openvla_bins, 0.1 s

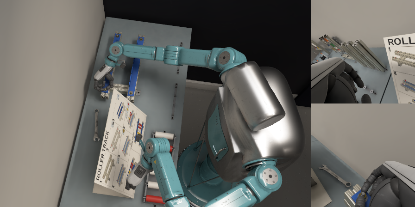R -252 -66 1678, 14 82 55, -95 27 -17, 3, tips 18 34 106, 19 59 108, 6 44 74. L -76 301 1308, -4 42 91, 60 -72 36, 9, tips 18 -30 106, 18 -64 108, 6 -44 74. Base. Camera 2365, 4 -42 -91

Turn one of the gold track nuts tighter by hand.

128 129 129 128 128 128 0 128 132 126 129 124 126 128 128 126 128 128 128 128 128 128 24 128 128 128 128 128 128 128 128 128 128 128 128
